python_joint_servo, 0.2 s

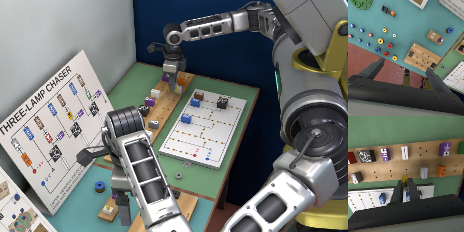R joints 28 71 -39 92 72 -80 21, 395 -447 845, 1 0 -100, -11 -99 0, 15. L joints 65 46 -55 112 80 -111 59, 408 206 1006, 0 0 -100, 0 -100 0, 110. Torso joints 443. Base. Camera 256 757 1704, 8 -77 -64, -99 -12 1
right.servo_j([0.483, 1.235, -0.689, 1.609, 1.262, -1.403, 0.358])
right.gripper.move(0.015)
left.servo_j([1.132, 0.810, -0.959, 1.962, 1.391, -1.939, 1.026])
left.gripper.move(0.110)
torso.move(0.443)
base.move(0.000, 0.000, 0.000)

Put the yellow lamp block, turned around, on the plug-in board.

right.servo_j([0.452, 1.285, -0.706, 1.689, 1.282, -1.369, 0.056])
right.gripper.move(0.000)
